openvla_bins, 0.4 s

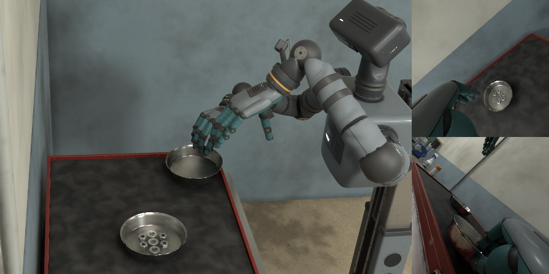R 0 36 1855, -47 89 -2, -27 -16 -95, 0, tips 15 38 124, 21 52 125, 4 52 126, -12 61 121, -28 50 110. L 78 -2 1455, -8 85 52, 98 -3 19, 96, tips 15 12 123, 21 -106 124, 4 -106 125, -13 -107 122, -28 -104 102. Camera 1040, 8 -85 -52

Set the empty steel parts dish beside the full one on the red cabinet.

101 125 93 128 128 128 0 130 141 118 127 120 124 128 124 126 128 126 127 128 128 128 128 128 128 128 128 128 255 128 128 128 128 128 128 128 128 128 128 128 128 128 128 128
